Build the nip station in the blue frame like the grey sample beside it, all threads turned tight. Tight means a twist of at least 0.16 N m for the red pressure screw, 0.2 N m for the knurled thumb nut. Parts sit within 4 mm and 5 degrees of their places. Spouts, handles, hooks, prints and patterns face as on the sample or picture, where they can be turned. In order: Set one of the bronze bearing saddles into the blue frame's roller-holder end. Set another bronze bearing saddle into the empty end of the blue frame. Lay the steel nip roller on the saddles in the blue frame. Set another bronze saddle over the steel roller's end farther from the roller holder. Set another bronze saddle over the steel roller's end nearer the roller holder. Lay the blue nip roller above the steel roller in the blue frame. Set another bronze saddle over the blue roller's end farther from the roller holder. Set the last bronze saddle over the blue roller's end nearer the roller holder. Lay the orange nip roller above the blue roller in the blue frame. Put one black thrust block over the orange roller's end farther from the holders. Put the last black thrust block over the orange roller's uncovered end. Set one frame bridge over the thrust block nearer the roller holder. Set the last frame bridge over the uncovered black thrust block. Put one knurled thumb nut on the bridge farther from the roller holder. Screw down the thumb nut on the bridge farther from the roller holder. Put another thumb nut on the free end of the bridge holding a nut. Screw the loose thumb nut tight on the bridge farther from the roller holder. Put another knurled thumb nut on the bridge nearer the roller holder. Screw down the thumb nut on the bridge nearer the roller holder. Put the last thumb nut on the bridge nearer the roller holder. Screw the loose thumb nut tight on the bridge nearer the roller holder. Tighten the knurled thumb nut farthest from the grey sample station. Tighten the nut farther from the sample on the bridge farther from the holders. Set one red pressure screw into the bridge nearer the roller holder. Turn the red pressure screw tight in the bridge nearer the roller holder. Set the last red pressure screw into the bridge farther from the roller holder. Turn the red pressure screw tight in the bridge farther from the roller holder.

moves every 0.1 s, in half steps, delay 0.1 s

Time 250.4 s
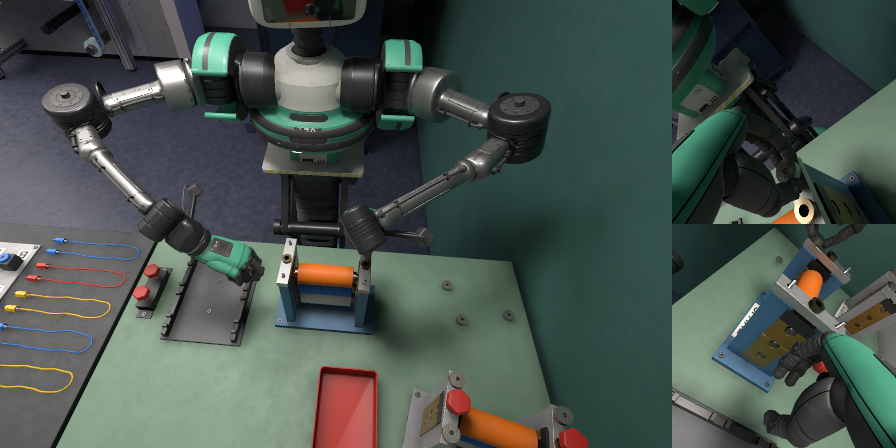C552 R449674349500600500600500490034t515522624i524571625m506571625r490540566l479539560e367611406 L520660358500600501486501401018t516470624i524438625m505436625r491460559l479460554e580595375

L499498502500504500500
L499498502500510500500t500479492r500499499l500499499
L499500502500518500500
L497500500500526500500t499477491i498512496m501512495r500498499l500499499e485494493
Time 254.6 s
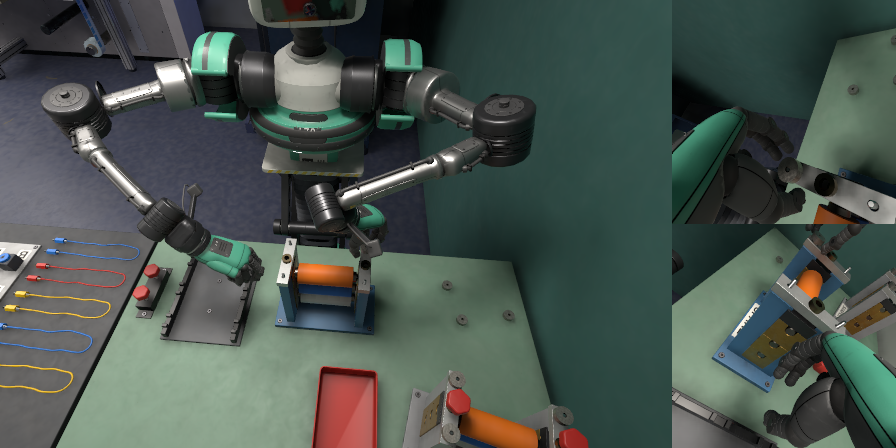C552 R448674349500600500600500490034t515522624i524571625m506571625r490540566l479539560e367611406 L519660358500600501425501434039t515480624i524427626m506426625r490460563l479461559e572594371

L500490500r500500502
L500480500e503484505
L502470501e501472508
L502470501e498470509
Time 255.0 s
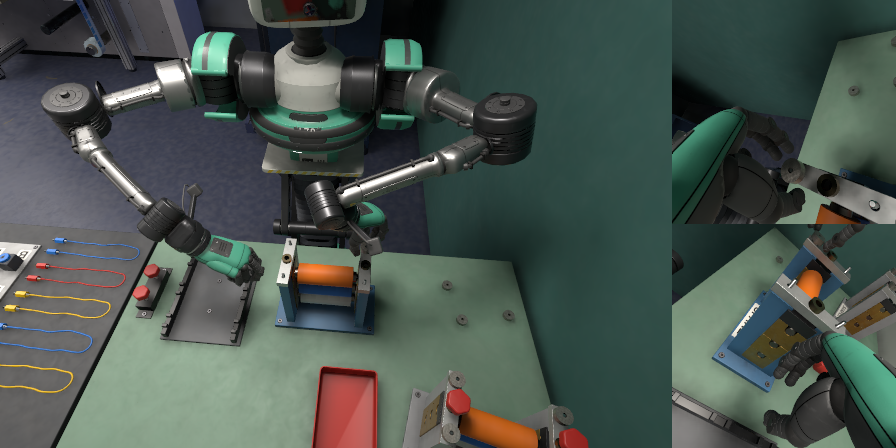C552 R448674349500600500600500490034t515522624i524571625m506571625r490540566l479539560e367611406 L519657358500600501425500433039t515480624i524427626m506426625r490460566l478461560e572592372

L500476500e496474507
L500486500
hold
hold
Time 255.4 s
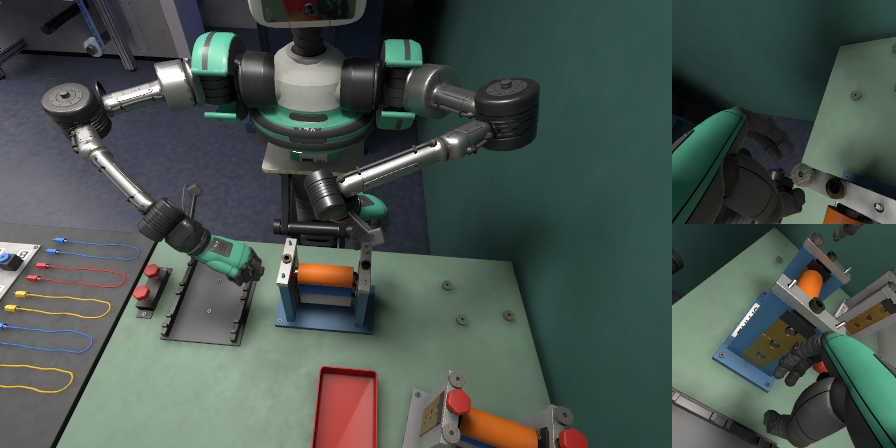C552 R448674349500600500600500490034t515522624i524571625m506571625r490540566l479539560e367611406 L519652358500600501425500434039t515480624i524427626m506426625r490460566l478461560e571587373

hold
Lt500503501i499495501m500505498
Lt500513502i497485502m499519487
Lt500523501i495478501m499527470
Lt501525498i495475497m500522460
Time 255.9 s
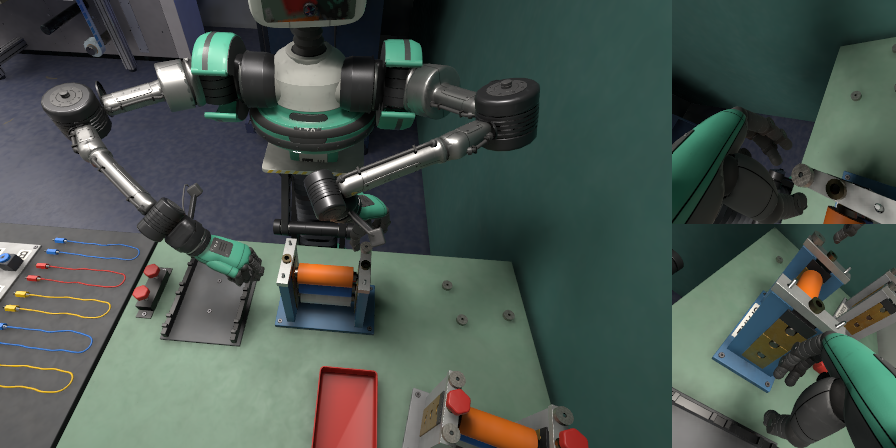C552 R448674349500600500600500490034t515522624i524571625m506571625r490540566l479539560e367611406 L519652358500600501425500434045t515488626i522416628m505439617r490460566l478461560e571587373

Lt500520497i494483496m501511465
Li496491497m501502482
Lt500505499m501501492
Lm500501497
